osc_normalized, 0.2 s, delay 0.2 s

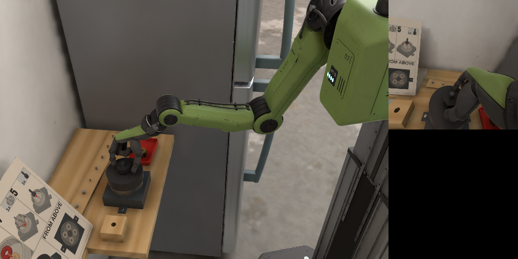R 621 -189 118, 26 33 -91, 82 -57 3, 32, tips 13 14 124, 16 79 126, 6 43 71, -10 40 62. Camera 570 655 951, -14 -75 -65, -98 19 -1

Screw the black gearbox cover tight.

[0.001, 0.000, 0.121, -0.019, 0.010, 0.014, 0.02, -0.001, -0.022, 0.000, -0.001, 0.019, 0.000, 0.000, 0.000, 0.000, 0.000, 0.000, 0.000]
